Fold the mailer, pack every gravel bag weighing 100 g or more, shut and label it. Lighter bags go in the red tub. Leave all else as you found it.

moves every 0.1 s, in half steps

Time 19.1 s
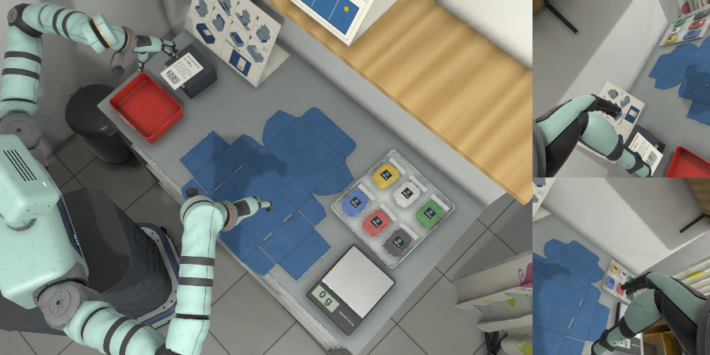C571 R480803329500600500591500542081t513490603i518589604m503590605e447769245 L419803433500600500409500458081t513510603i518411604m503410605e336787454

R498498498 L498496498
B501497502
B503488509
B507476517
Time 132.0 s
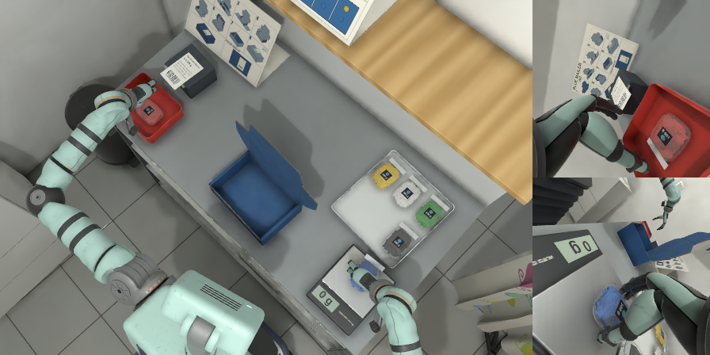C571 R555866299516597519428498569060t513503605i518575606m503576605e574836206 L399848430475593528430503428076t513505604i518417605m503416605e352812341

hold
hold
hold
Rt500510500i500494500m500496500
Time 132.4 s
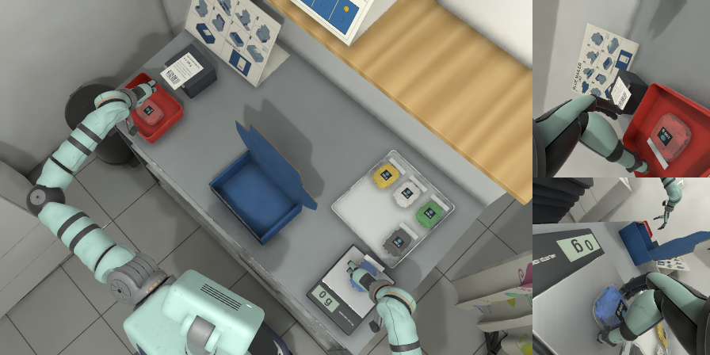C571 R555866299516597519428498569060t513503605i518575606m503576605e574836206 L399848430475593528430503428076t513505604i518417605m503416605e352812341

Rt499500500i500499500m500499500
Rt500499500i500501500m500501500
Rt500499500i500502500m500502500
Rt500499500i500502500m500503500
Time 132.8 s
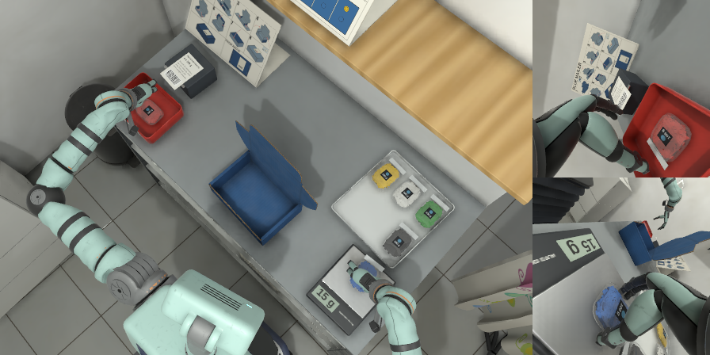C571 R555866299516597519428498569064t513500605i518577606m503577605e574836206 L399848430475593528430503428076t513505604i518417605m503416605e352812341

Rt500498500i500503500m500503500
Rt500494500i500506500m500507500
Rt500495500i500506500
hold
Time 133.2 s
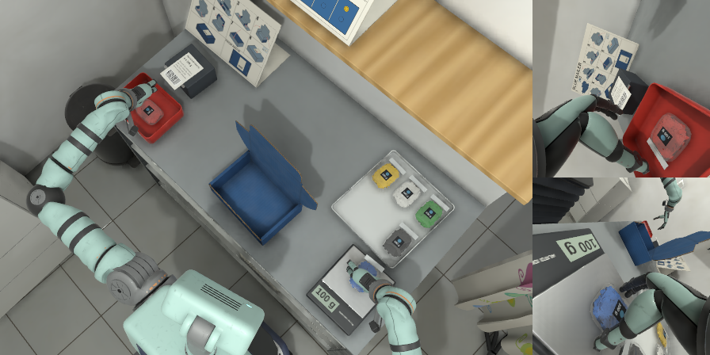C571 R555866299516597519428498569076t512495605i518584606m503584605e574836206 L399848430475593528430503428076t513505604i518417605m503416605e352812341

hold
hold
R500494498498500502500
R500492498495500503500
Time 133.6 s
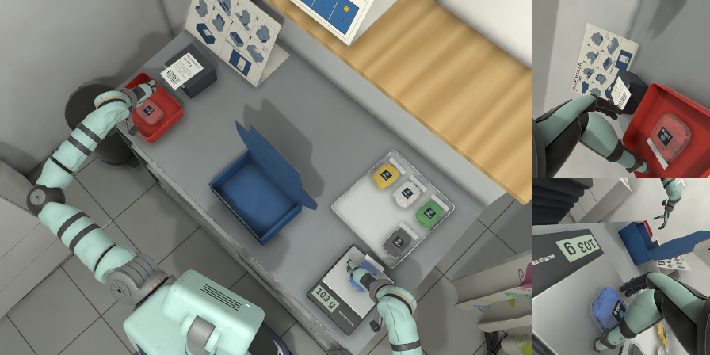C571 R555866299515597518428499569077t512494605i518584606m503584605e574836206 L399848430475593528430503428076t513505604i518417605m503416605e352812341

R500494498495500505500
R500496498
hold
Ri500501500
hold
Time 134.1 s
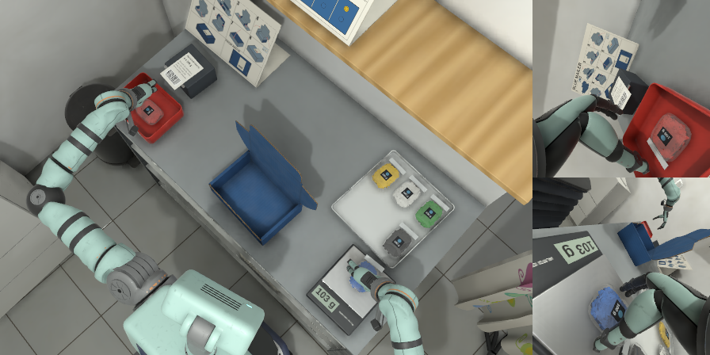C571 R555866299513598516428499569078t512494605i518585606m503584605e575835207 L399848430475593528430503428076t513505604i518417605m503416605e352812341

hold
R498502498t500505500i499497500m500495500
R498506498
Rm500495500
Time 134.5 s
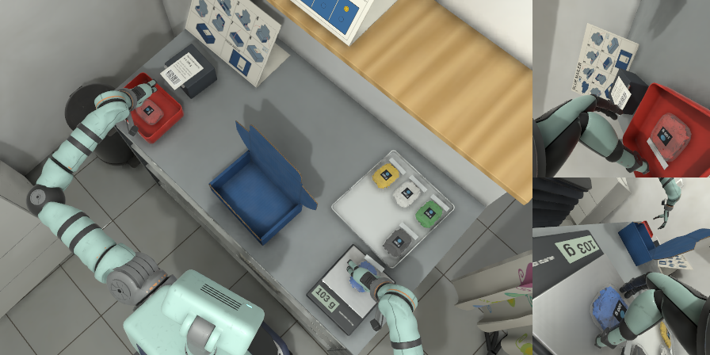C571 R555866300513598516428499569071t513498605i518582606m503581605e575836207 L399848430475593528430503428076t513505604i518417605m503416605e352812341

Rt500504500i500497500m500495500
Rt500504500i500497500m500495500
Rt500504500i500497500m500495500
Rt500499500i500497500m500495500
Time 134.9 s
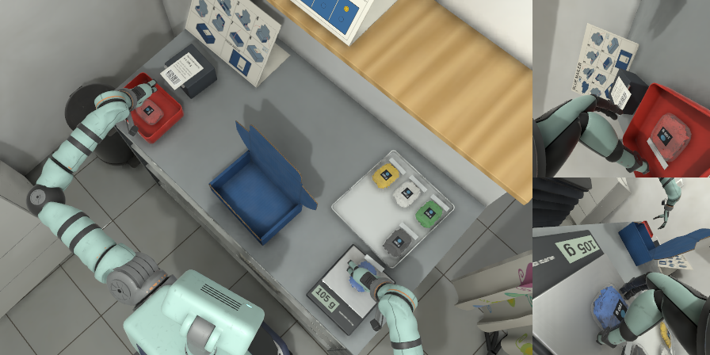C571 R555867299513598516428499569064t513501605i517579606m503576605e575836207 L399848430475593528430503428076t513505604i518417605m503416605e352812341

Rt500499500i500497500m501500500
Ri500497500
Ri500497500m500501500
Ri500497500
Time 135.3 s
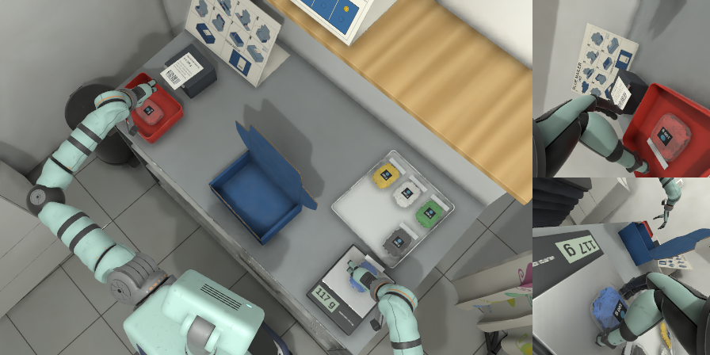C571 R555867300513598516428499569064t513500605i517576606m504576605e575836207 L399848430475593528430503428076t513505604i518417605m503416605e352812341

Rt500505501i500499500m500498500
Rt500513501i500495501m500496500
Rt501520500i500490500m500493499
Rt501520499i500488500
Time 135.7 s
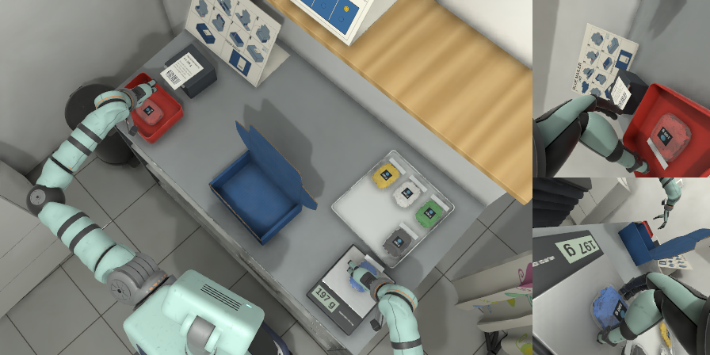C571 R555866299513598516428499569060t512502605i517575606m503575605e575836207 L399848430475593528430503428076t513505604i518417605m503416605e352812341

Rm500493499
hold
hold
hold
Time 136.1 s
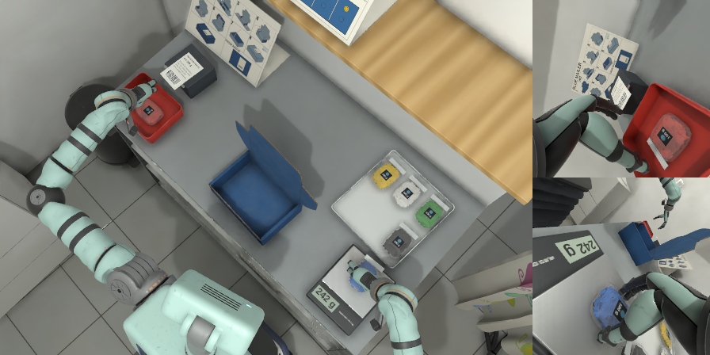C571 R555867300513598516428499569060t512503605i517575606m503575605e575836207 L399848430475593528430503428076t513505604i518417605m503416605e352812341

hold
R500500498
hold
hold
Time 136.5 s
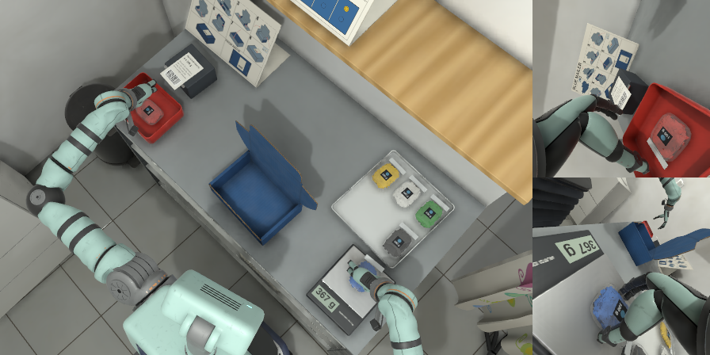C571 R555867300513598516428499569060t512503605i517575606m503575605e575836207 L399848430475593528430503428076t513505604i518417605m503416605e352812341

R500456498
R493416503
R464418517500502500500t501519499i500487500m500493500
R434442531500504500500
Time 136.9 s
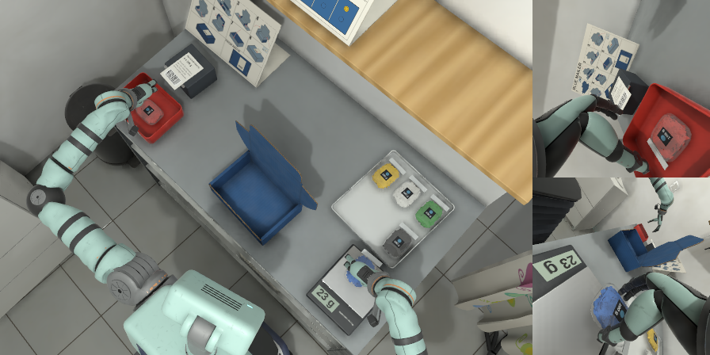C571 R549853302514598515428499570059t513503605i518575606m503574605e577829211 L399848430474592528430503428076t513505604i518417605m503416605e352812341

R419468542502504498500
R412486546502504498500e495506581
R410494546502504498500e489510588
R410498548502504498500
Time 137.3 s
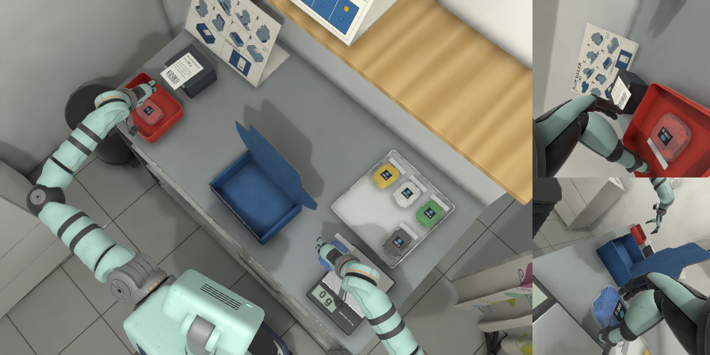C571 R530850313516597515431500572059t513503605i518575606m503574605e576828228 L399848430474593528430502428076t513505604i518417605m503416605e352812341

R411498550
R414496555502502500500
R417496560502502500500
R421496563502502500500
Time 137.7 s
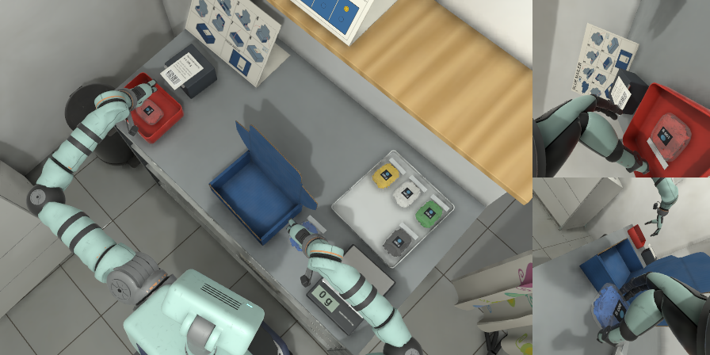C571 R512850327517597515432501573059t513503605i518575606m503574605e570827249 L399848430475593528430503428076t513505604i518417605m503416605e352812341

R424496567e446504589
R429496571502500502500
R431498573
R431498573502500502500
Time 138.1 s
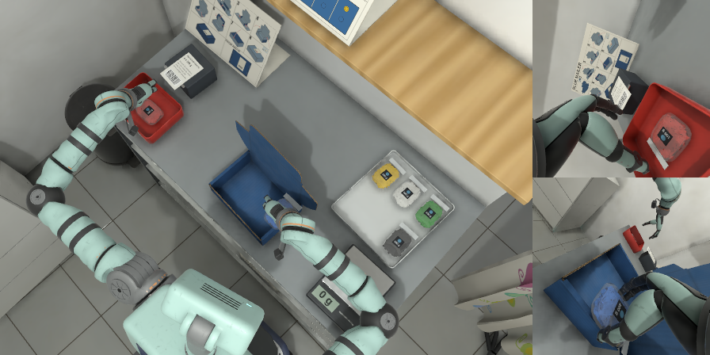C571 R496850343516598514432500574059t513503605i518575606m503574605e557826268 L399848430474593528430503428076t513505604i518417605m503416605e352812341

R431498573
R431496573503500503500
R431498573
R436504570502500502500
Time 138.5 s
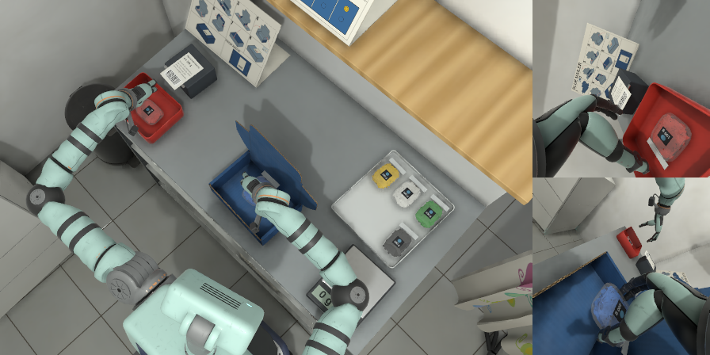C571 R481851360515598514432500574059t513503605i518575606m503574605e540823282 L399848430475593528430503428076t513505604i518417605m503416605e352812341

R454528549
R474552525
R492564509
R500568500
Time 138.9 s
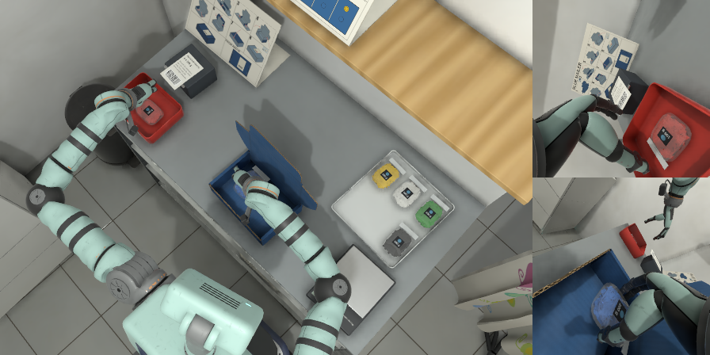C571 R476861366514598514432500574059t513503605i518575606m503574605e531828286 L399848430475593528430503428076t513505604i518417605m503416605e352812341

R501568496
R500562498
R500538498
hold
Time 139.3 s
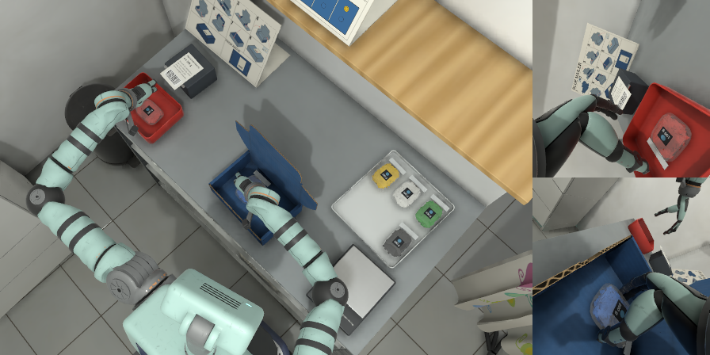C571 R476874366514598515432499574059t513503605i518575606m503574605e530836284 L399848430475593528430503428076t513505604i518417605m503416605e352812341

hold
R501500496
Rt501515500i499491500m501495500
Rt500505500i500497500m500498500
Rt500499500i500501500m500501500
Rt500499500m500501500
Rt500498500i500502500m500502500
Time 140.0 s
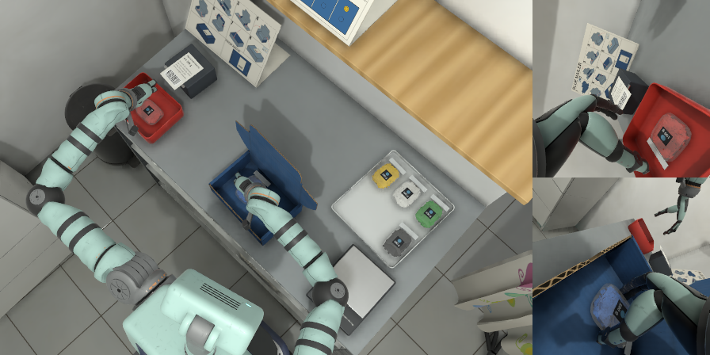C571 R476874366514598515432499574063t512501605i517577606m503576605e530836284 L399848430475593528430503428076t513505604i518417605m503416605e352812341

Rt500498500i500502500m500502500
Ri500502500m500502500
Rm500502500
Ri500499500m500501500
Ri501500500m500503500
R500490498i500501500
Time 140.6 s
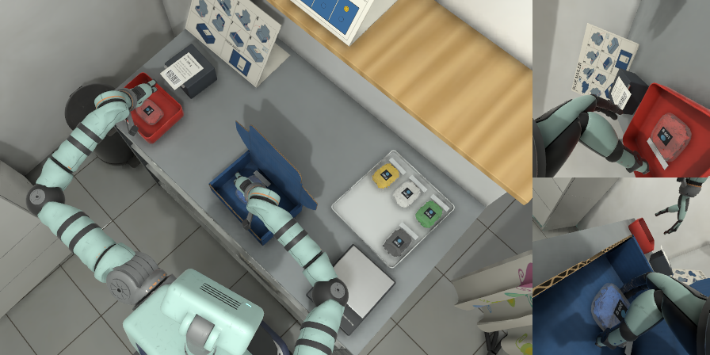C571 R476874366514598515432499574068t512499605i518578606m503580605e530836284 L399848430475593528430503428076t513505604i518417605m503416605e352812341

R500452498
R501412496
R504396493t500499500i500501500
R512402484
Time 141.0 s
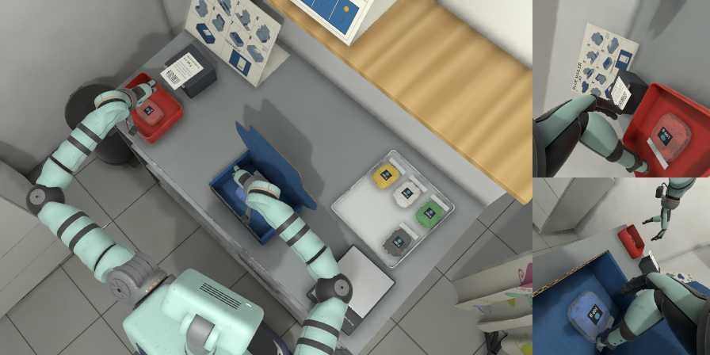C571 R477856365514598515432499574069t512498605i518580606m503581605e531827286 L399848430475593528430503428076t513505604i518417605m503416605e352812341

R534434458
R557470435500500498500
R570490423500500498500
R571496419500500498500
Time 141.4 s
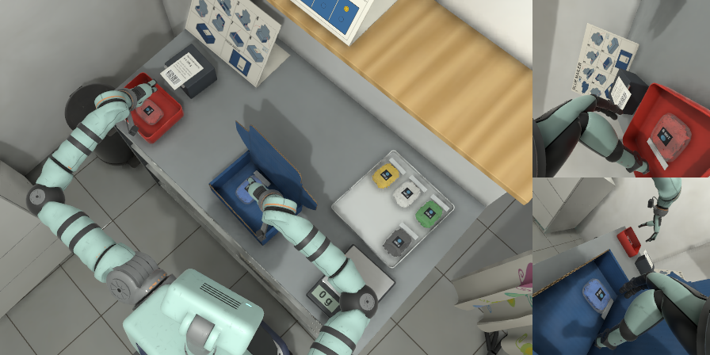C571 R489850351515597516432498574070t512498605i518580606m503581605e546824278 L399848430475593528430503428076t513505604i518417605m503416605e352812341

R568498421
R570498421498500498500
R570500421498500498500
R570500421498500498500e557512424
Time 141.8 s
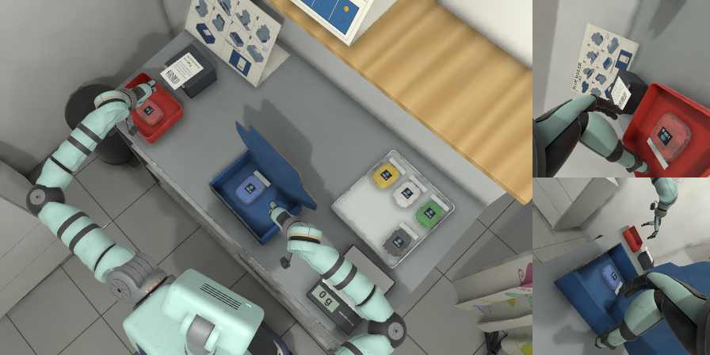C571 R504850334517597517432499574070t512498605i518580606m503581605e561826263 L399848430475593528430503428076t513505604i518417605m503416605e352812341

R572500422498500498500
R576502424498500498500
R583504438498500498500
R590508454500498498500
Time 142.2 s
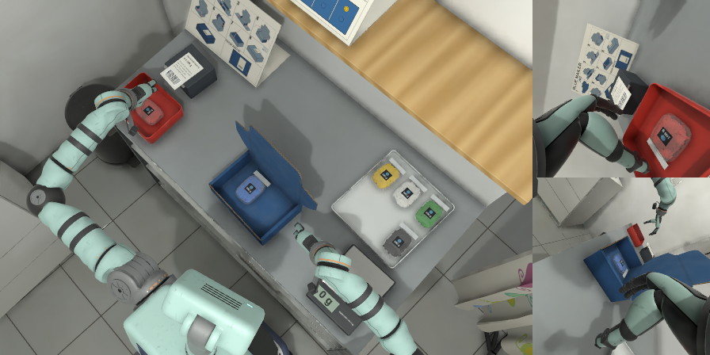C571 R521850320518597518432499573070t512498605i518580606m503581605e572828243 L399848430475593528430503428076t513505604i518417605m503416605e352813341

R598514474
R602516491500498498500
R602516504500498498500e504520464
R602518510500498498500
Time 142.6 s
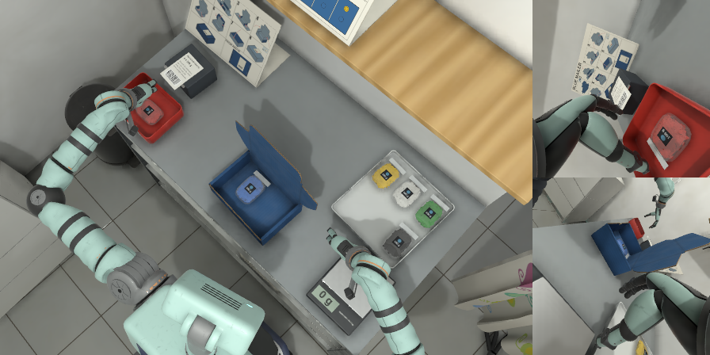C571 R544854319518596519431499572070t512498605i518580606m503581605e575831230 L399848430475593528430503428076t513505604i518417605m503416605e352813341

R602518512502496498500
R600518511
R600518511502498498500
R600516511
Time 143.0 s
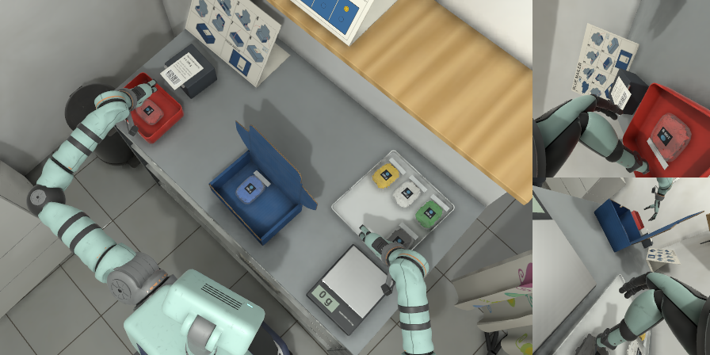C571 R566859322518596521429498570070t512498605i518580606m503581605e575834228 L399848430475593528430503428076t513505604i518417605m503416605e352813341

R600516511503498497500
R594516510
R556510504
R516502499500500498500
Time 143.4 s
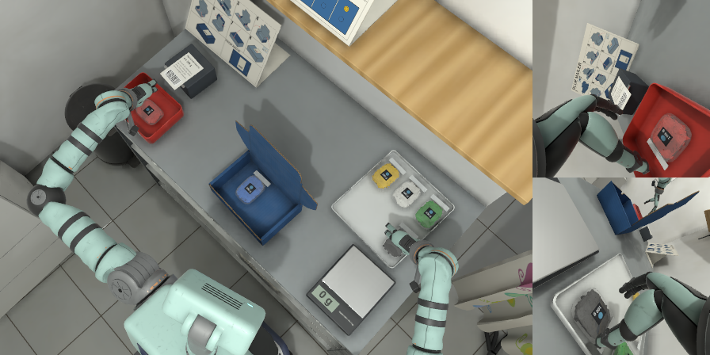C571 R582862324518596522428497569070t512498605i518580606m503581605e574835231 L399848430475593528430502428076t513505604i518417605m503416605e352813341

R500496498
hold
R500500498
R500518502500506498500
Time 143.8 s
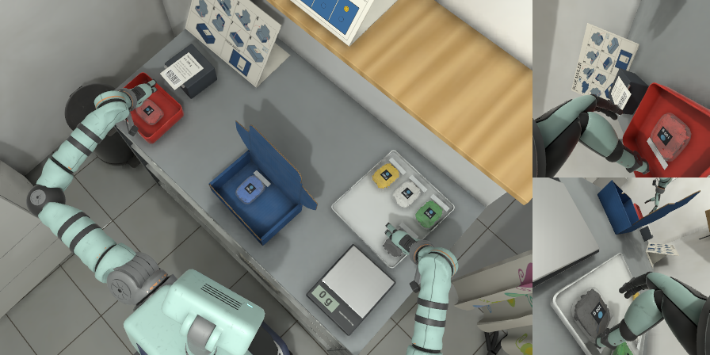C571 R582862324519596522428498570070t512498605i518580606m503581605e574835232 L399848430475593528430503428076t513505604i518417605m503416605e352813341

R497536505500510498500
R497538503502508498500
R496532501
R483516515
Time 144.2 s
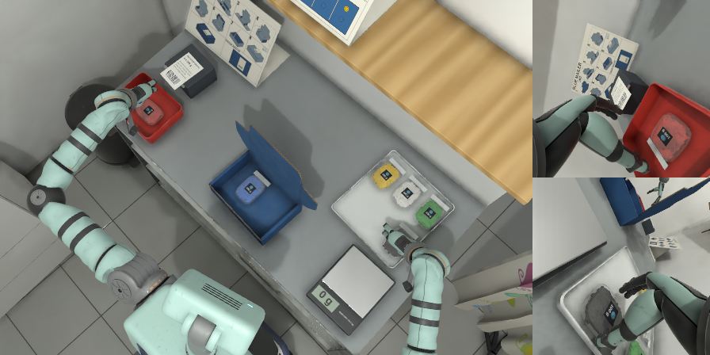C571 R581871326521595522431498573070t512498605i518580606m503581605e573839231 L399848430475593528430503428076t513505604i518417605m503416605e352813341

R472504527
R484498515
R501500496
R506510489t501501500
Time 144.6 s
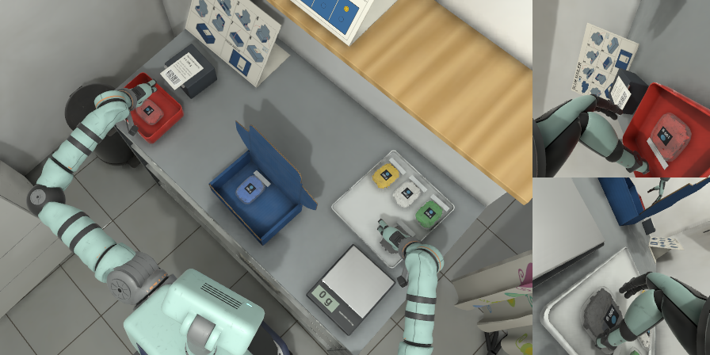C571 R578871329521595522431498573071t512497604i518580606m503581605e572840234 L399848430475593528430503428076t513505604i518417605m503416605e352813341

R504520493t501501500
hold
R500508498t502503501
hold
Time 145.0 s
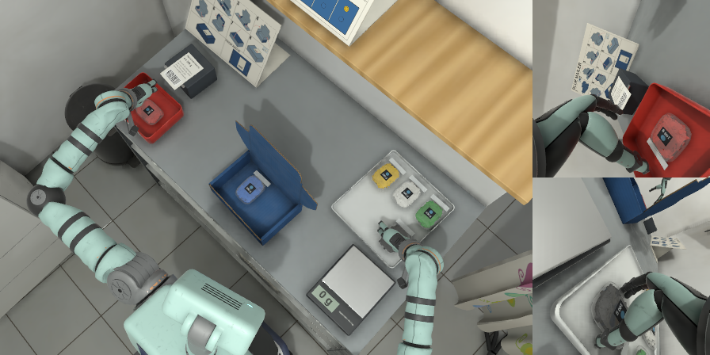C571 R579874328521595522431498573070t513498604i518580606m503581605e571841233 L399848430475593528430502428076t513505604i518417605m503416605e352813341

R498496498
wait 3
R500496498
hold
hold
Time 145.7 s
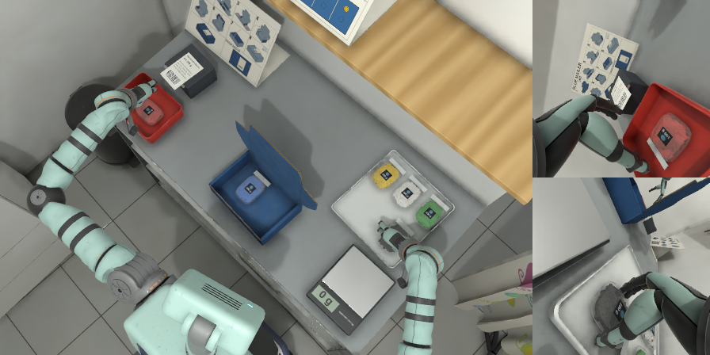C571 R579874328521595522431498573070t513498605i518580606m503581605e571841233 L399848430475593528430503428076t513505604i518417605m503416605e352813341

R499496496
hold
Rt500504500i500497500m500495500
hold
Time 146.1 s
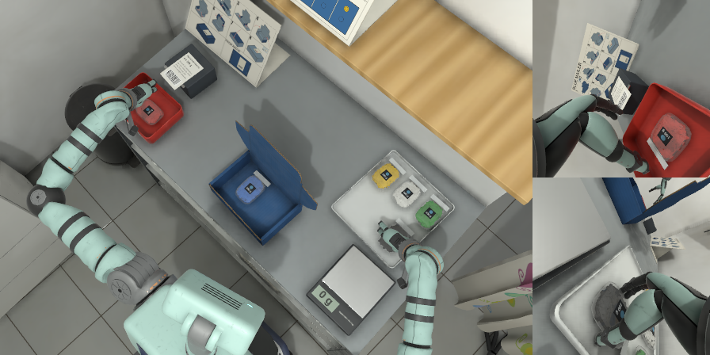C571 R579874328521595522431498573066t513500605i518579606m503579605e571841233 L399848430475593528430503428076t513505604i518417605m503416605e352813341

Ri500497500m500495500
Rt499498500i500497500m500495500
Ri500502500m500499500
Rt500507500i500498500m500499500
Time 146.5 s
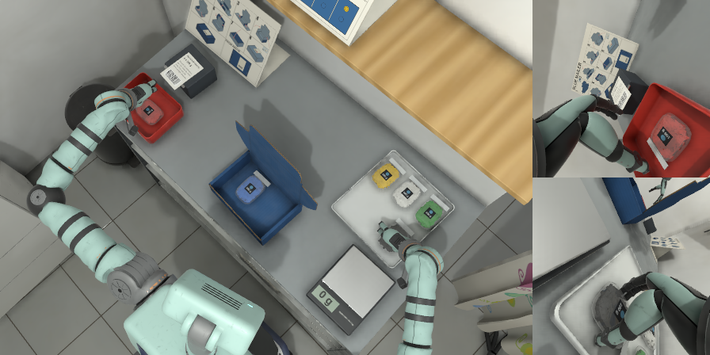C571 R579874328521595522431498573065t513499605i518578606m503575605e572841233 L399848430475593528430503428076t513505604i518417605m503416605e352813341

Rt500516500i500493500m500497499
Rt501522499i500488500m501494499
Rt500518499i500488500m501492499
Rt501519499i500487500m500491499
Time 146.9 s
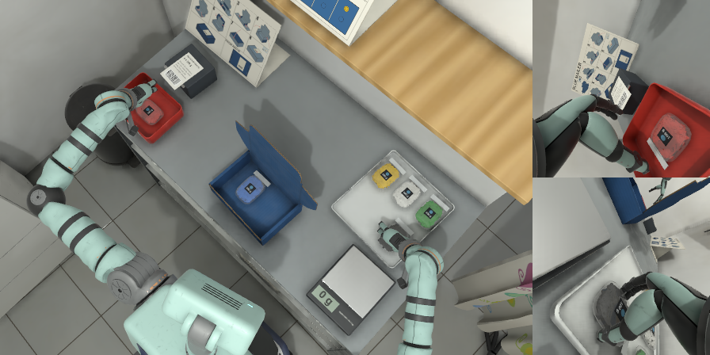C571 R579874328521595522431498573060t513503605i518577606m504576605e571841233 L399848430475593528430503428076t513505604i518417605m503416605e352813341

hold
hold
R498454498
R495414493
R480416471500498500500
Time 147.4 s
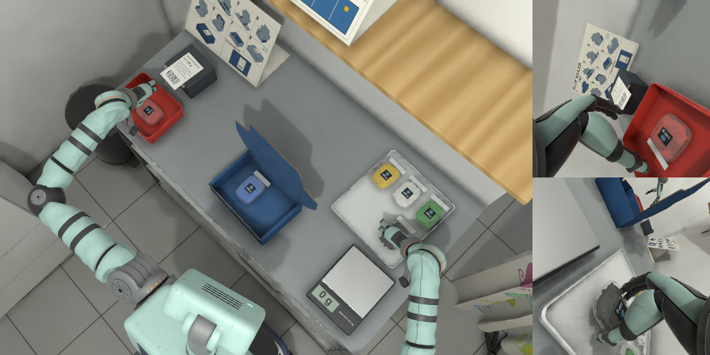C571 R578865328521595522431498573060t513503605i518576605m503575605e573837233 L399848430475593528430502428076t513505604i518417605m503416605e352813341

R460440450
R447466433500496500500
R441486424
R437496421500496502500
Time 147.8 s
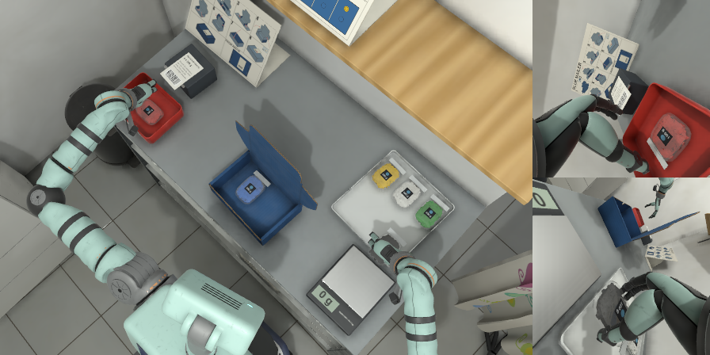C571 R568857315521595523430499571060t513503605i518576605m503575605e576833220 L399848430475593528430503428076t513505604i518417605m503416605e352813341

R437500423500494502500
R445512433
R458524448
R476538470498498502500
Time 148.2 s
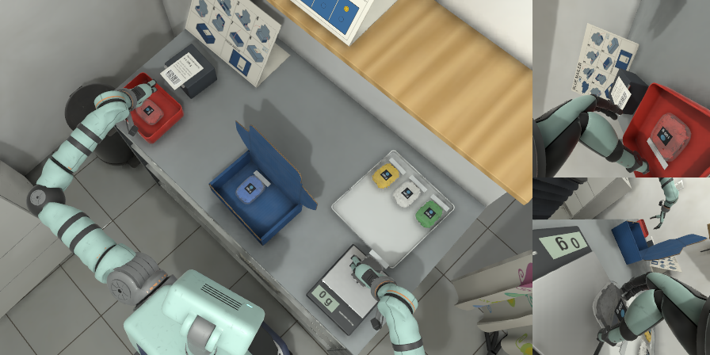C571 R556860301521595523428498570060t513503605i518576605m503575605e575833206 L399848430475593528430503428076t513505604i518417605m503416605e352813341

R492544488
R499528496500498502500
hold
hold
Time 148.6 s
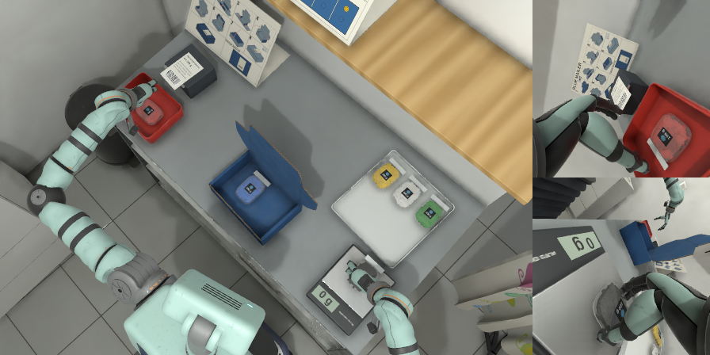C571 R555866300519595523428498569060t513503605i518576605m503575605e574836204 L399848430475593528430502428076t513505604i518417605m503416605e352813341

hold
R500498498t500510500i499494500m500496500
Rt499500500i500499500m500499500
Rt500499500i500501500m500501500
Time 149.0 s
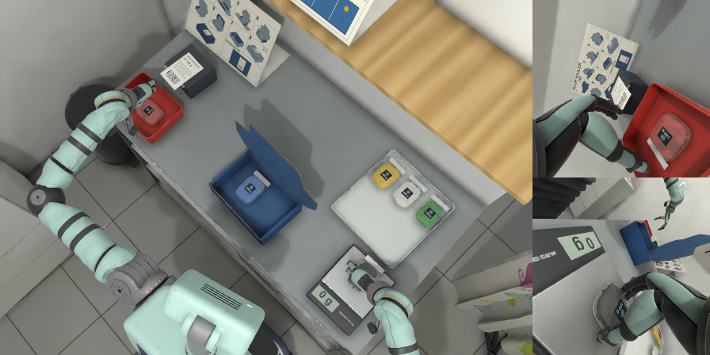C571 R555866300519595523428498569061t513502605i518577605m503575605e574836204 L399848430475593528430503428076t513505604i518417605m503416605e352813341

Rt500499500i500502500m500502500
Rt500499500i500503500m500503500
Rt500498500i500503500m500503500
Rt500494500i500506500m500508500
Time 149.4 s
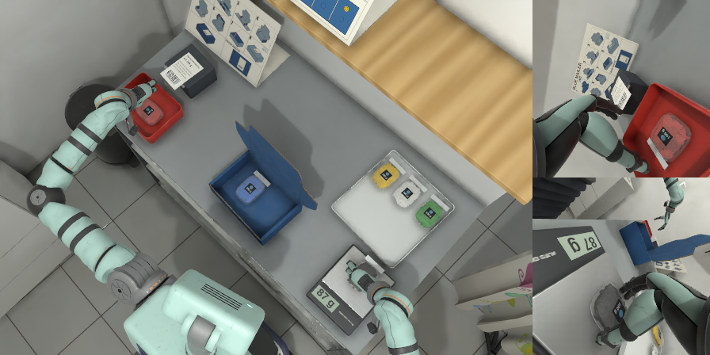C571 R555866300519595523427498569066t513500605i518580605m503578605e574836204 L399848430475593528430503428076t513505604i518417605m503416605e352813341

hold
Rt500496500
hold
R500496498498500502500
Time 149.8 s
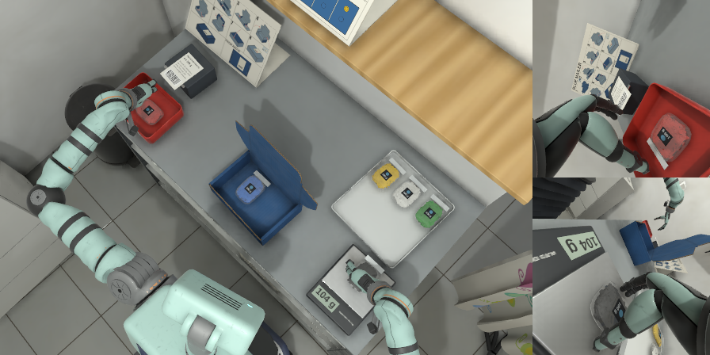C571 R555866300519595523427498569078t513494605i518585605m503585605e574836204 L399848430475593528430503428076t513505604i518417605m503416605e352813341

R500494498495500505500
R500492500492500507500
R500492500490500508500
R500494498492500507500
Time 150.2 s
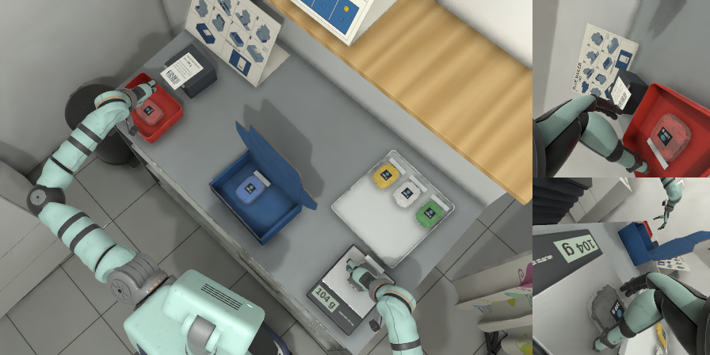C571 R555865300515597517428499569078t513494605i518585605m503585605e575835207 L399848430475593528430503428076t513505604i518417605m503416605e352813341

hold
hold
R500500498t500502500i500497500m501497500
R500506498t500505500i500495500m501494500
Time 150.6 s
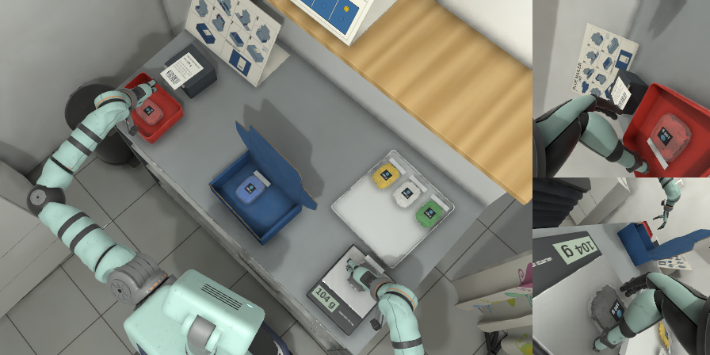C571 R555865300514598516428499569077t513495605i518584605m503584605e575834207 L399848430475593528430503428076t513505604i518417605m503416605e352813341

hold
Rt500504500i500496500m500494501
Rt500504500i500496500m500495501
Rt500504500i500496500m500495500
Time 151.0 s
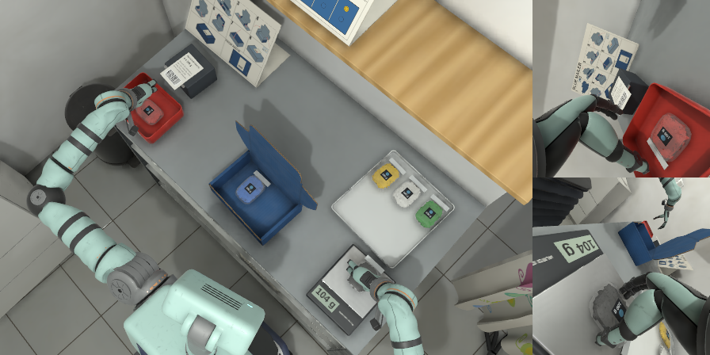C571 R555866300514598516428499569065t513500605i518578605m504577606e575835207 L399848430475593528430503428076t513505604i518417605m503416605e352813341

Ri500496500m500495500
Rt500499500i500501500m500499500
Rt500507500i500496500m500499499
Rt500515500i500491500m500497499
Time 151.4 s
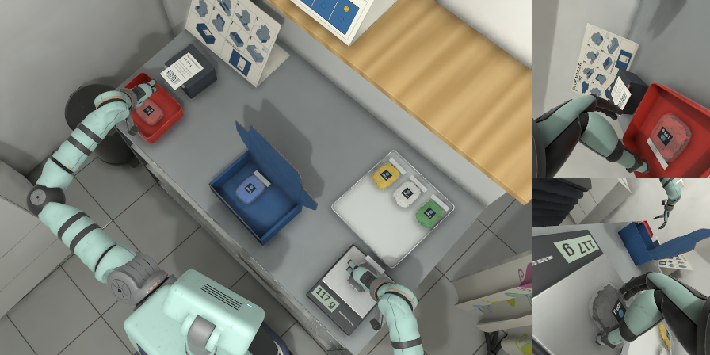C571 R555866300514598516428499569063t513501605i518577605m504575605e575835207 L399848430475593528430503428076t513505604i518417605m503416605e352813341

Rt500521499i499487500m500494499
hold
Rt501521499i499486500m500492500
hold
